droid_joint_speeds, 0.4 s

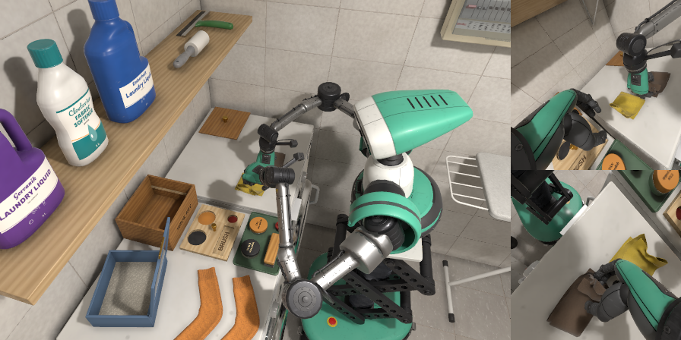R joints 104 42 -96 103 88 -89 -31, 474 -178 27, 4 -67 -75, -2 75 -67, 32, tips 15 21 124, 23 68 125, 6 66 123, -10 41 63, -22 39 56. L joints 71 52 -41 130 69 -77 39, 461 76 182, 7 -23 -97, -86 49 -18, 36, tips 15 -21 124, 24 -72 126, 7 -72 125, -10 -41 66, -21 -39 60. Torso joints 196. Base. Camera 243 861 1043, 20 -69 -70, -96 -28 0

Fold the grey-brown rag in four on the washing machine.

[0.00, 0.00, 0.00, 0.00, 0.00, 0.00, 0.00, 0.53, 0.000, 0.000, 0.000, 0.000, 0.009, -0.001, 0.000, 0.014, 0.001, 0.000, 0.000, 0.004, 0.002, 0.000, 0.004, 0.00, 0.00, 0.00, 0.00, 0.00, 0.00, 0.00, 0.63, 0.000, 0.000, 0.000, 0.000, 0.000, 0.000, 0.000, 0.000, 0.000, 0.000, 0.000, 0.000, 0.000, 0.000, 0.000, 0.000, 0.000, 0.000, 0.000]
